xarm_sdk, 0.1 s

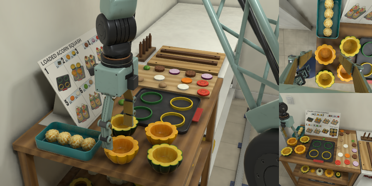R 304 -518 106, 1 -1 -100, -50 -87 0, 124. Base. Camera 299 347 713, -6 -88 -48, -100 7 0
arm.set_servo_cartesian([304.3, -517.8, 106.1, 179.9, -0.9, -29.8])
arm.set_gripper_position(598)
base.move(0.0, 0.0, 0.0)

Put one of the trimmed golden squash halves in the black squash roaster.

arm.set_servo_cartesian([297.2, -513.9, 95.3, 180.1, 0.1, -29.7])
base.move(-0.2, -0.1, 0.0)
